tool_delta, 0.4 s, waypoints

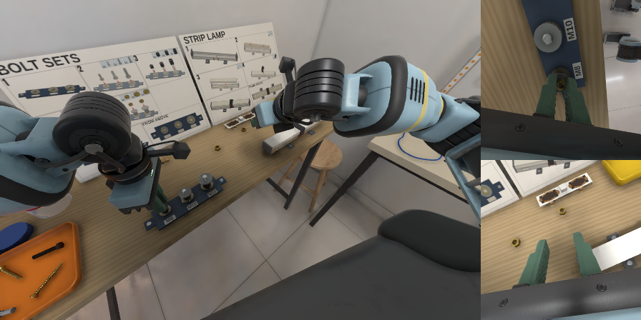R 59 262 383, -30 70 65, 91 1 41, 33. L -180 334 169, 1 100 -1, 19 -1 -98, 13. Base. Head -20 48. Camera 1179, 0 74 67, 100 0 0

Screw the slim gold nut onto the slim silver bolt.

R501500500500500500500 L499502502500500603498 B500500500 E500499
